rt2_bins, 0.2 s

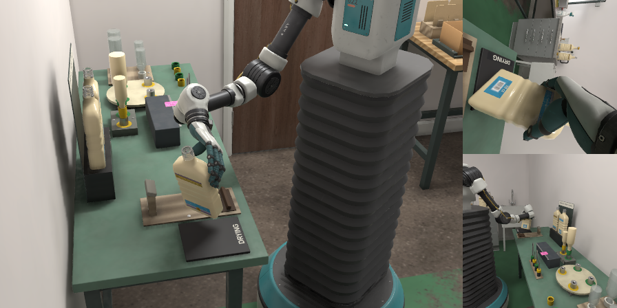R 592 -120 177, 76 14 -63, -18 98 0, 96, tips 16 -12 123, 21 107 124, 4 105 125, -13 105 122, -28 101 104. Base. Camera 1414 731 987, -63 -56 -53, -67 74 1

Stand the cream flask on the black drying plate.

0 128 154 125 137 94 126 21 128 128 128 128 128 128 128 128 128 128 128 128 128 133 124 128 128 128
